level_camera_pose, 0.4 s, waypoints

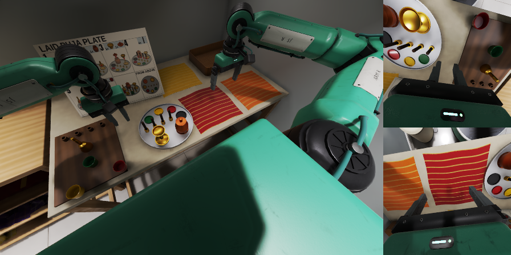R 140 353 459, 0 100 0, -85 0 -53, 110. L -257 377 276, 0 100 0, -85 0 -52, 31. Base. Head -32 57. Camera 1261, 0 84 54, 100 0 0
R535588365500600500415500447110 L436594319500600500415500448031 B500500500 E500500

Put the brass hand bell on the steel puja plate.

L399592306500600500415500448034
